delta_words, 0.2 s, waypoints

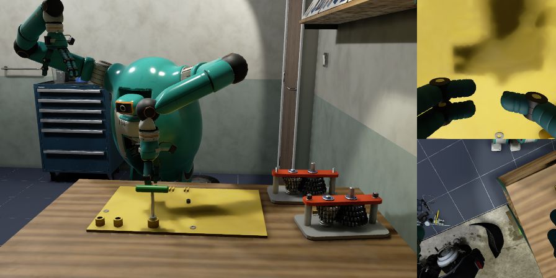R -562 106 1424, 0 100 0, 90 0 -44, 126, tips 0 -75 146, 12 74 147, -12 74 147. L -176 423 1092, 0 100 0, -3 0 -100, 22, tips 0 22 129, 12 -18 130, -12 -17 130. Base. Camera 507, 0 24 97, 100 -1 0

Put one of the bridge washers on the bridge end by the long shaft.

R right 0 tipaway 0 L left 51 down 7 near 11 tipaway 0 close 4t500497498i500502499m500502499 B500500500
